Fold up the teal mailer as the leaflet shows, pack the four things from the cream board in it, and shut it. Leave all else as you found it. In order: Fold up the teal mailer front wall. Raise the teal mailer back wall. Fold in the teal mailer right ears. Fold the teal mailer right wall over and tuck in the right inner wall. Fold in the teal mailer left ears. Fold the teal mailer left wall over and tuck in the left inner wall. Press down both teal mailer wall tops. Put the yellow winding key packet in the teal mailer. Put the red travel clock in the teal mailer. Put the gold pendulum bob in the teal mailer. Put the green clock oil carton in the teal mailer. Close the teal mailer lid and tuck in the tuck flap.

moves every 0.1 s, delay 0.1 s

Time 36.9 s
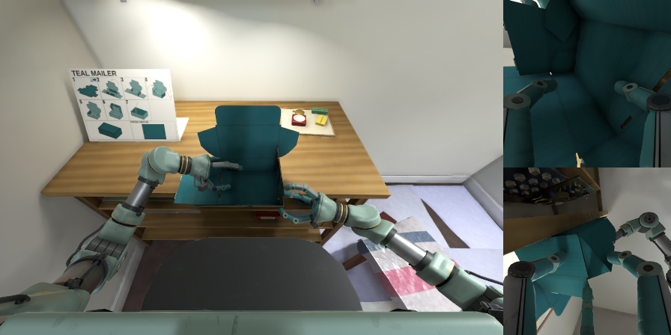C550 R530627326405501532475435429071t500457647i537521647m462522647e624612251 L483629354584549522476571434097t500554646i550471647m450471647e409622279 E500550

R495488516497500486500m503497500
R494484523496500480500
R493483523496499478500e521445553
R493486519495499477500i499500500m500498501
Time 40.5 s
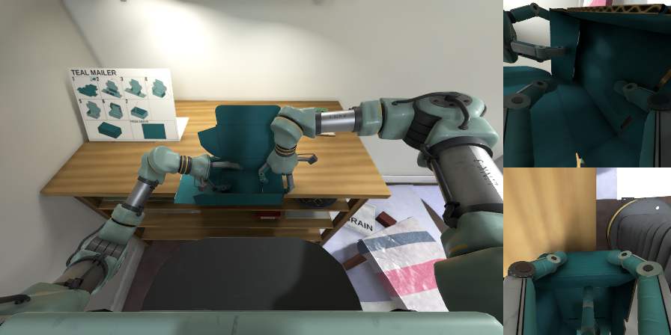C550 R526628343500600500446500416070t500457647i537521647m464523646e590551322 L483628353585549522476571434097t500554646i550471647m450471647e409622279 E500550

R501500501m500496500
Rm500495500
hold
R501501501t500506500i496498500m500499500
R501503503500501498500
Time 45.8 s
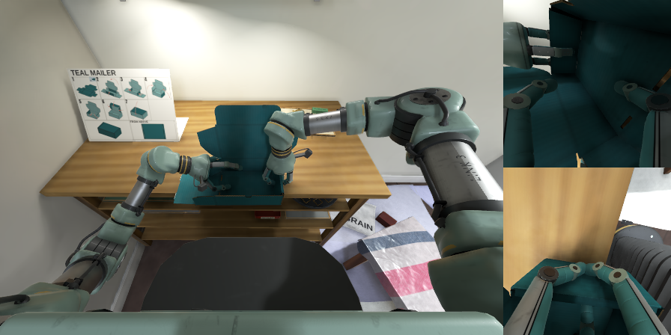C550 R528633347511599499469503405009t500491645i503501644m477513643e583550324 L483628353584549522476571434097t500554646i550471647m450471647e408621279 E500550

Rt500523485i472485474 Lt500538492
Rt500523484i472484473m518490490
Rt500523484i471484472m516491490
hold
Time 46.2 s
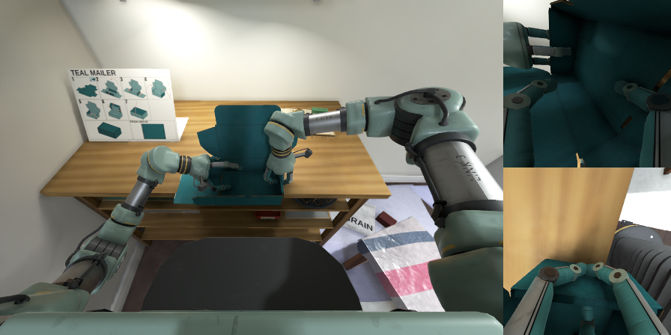C550 R528633347511599499469503405003t500492644i502501644m484509641e583550324 L483628353584549522476571434097t500554646i550471647m450471647e408621279 E500550

R494499500501501500500
R496507500501506497500m514492491
R497513500502510494500 Lm503502500
R498514500502509494500
hold
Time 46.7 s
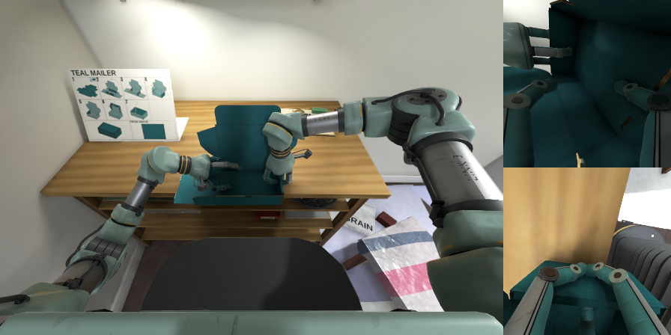C550 R529634348514599500464505407003t500492644i502501643m485509640e581550325 L483628354584549522476571434097t500554646i550471647m450471647e408622279 E500550

Rm513492493 Lt500539492
hold
Rm512492494
R499510500
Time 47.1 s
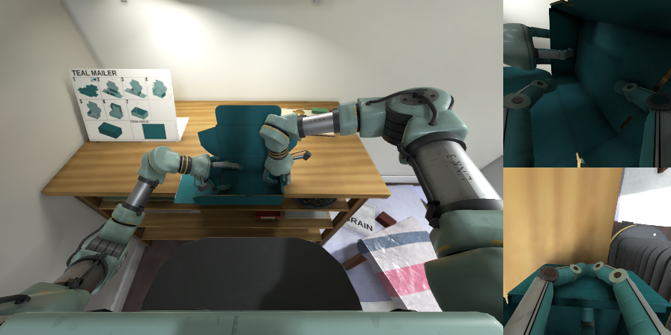C550 R529635348517599501460508409003t500492644i503501643m485509639e580550326 L483628354585549522476571434097t500554646i550471647m450471647e409622280 E500550

R499511500 L500500501500500500500
R499512500 L498502501498499499500
R499513500 L496505501495498497500m503501500
R499511499i472484473 L493507500492497496500t500531492m503499500
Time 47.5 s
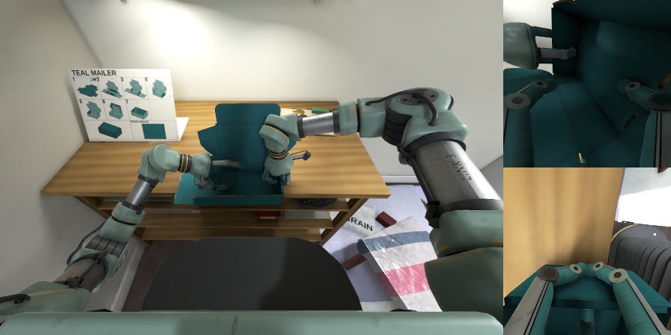C550 R529635348517599501460507409003t500492644i502501643m485509639e580551325 L483627354585549521477570433101t500561646i550471647m450473647e409621280 E500550

R499508498 L492503501490496495500t500527493
R500510498 L485501501487497493500t500524494m499499500
R500512498 L476500501485500490500t500520495m498499500
R500512498 L467501501484501487500t500512497m497499500
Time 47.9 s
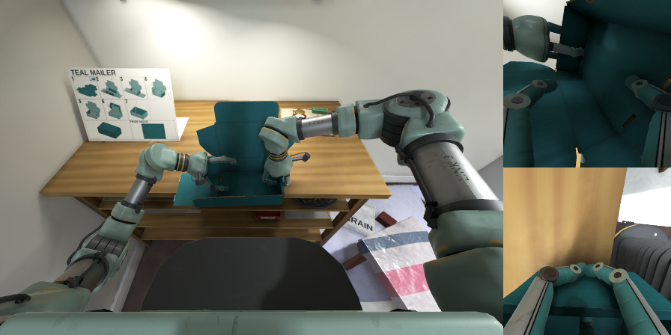C550 R529637348517599501460508409002t500492644i502501643m484508639e579552325 L481626355587545519484563424108t500573644i550471647m452472647e409621280 E500550

R500513498 L462501502484502485500t500503499
Rm513494495 L460501496487505487500t500494502
R500512498 L457501485492509492500t500481505
R500512498 L466501475497511496500t500479504
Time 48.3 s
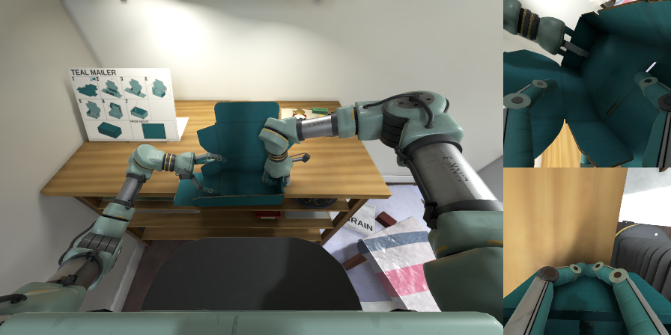C550 R529637348517599501460508409002t500492644i502501643m485508638e580552325 L470627354594534510491550414115t500581643i550471647m450471647e406618280 E500550

R500512497 L480501469499511499500t500483502
L503500473500511500500
L523500483500510500500
L518499490500506500500m501501500
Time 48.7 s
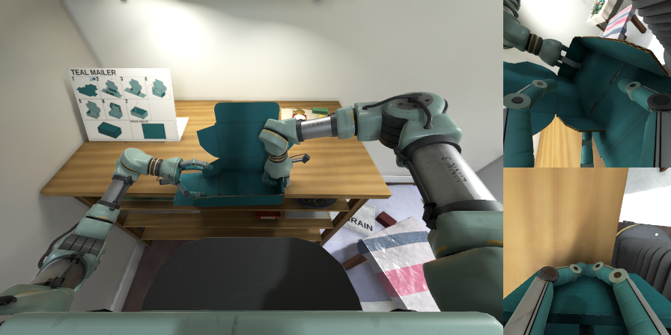C550 R529638348517599501460508409002t500492644i502500643m485508638e580553325 L462627345595531498482548414101t500559646i550471647m449470646e399615277 E500550

L494499493500500500500
L467499493500495500500e483498483
L452499491500492500500e477496476
L456500483500490500500
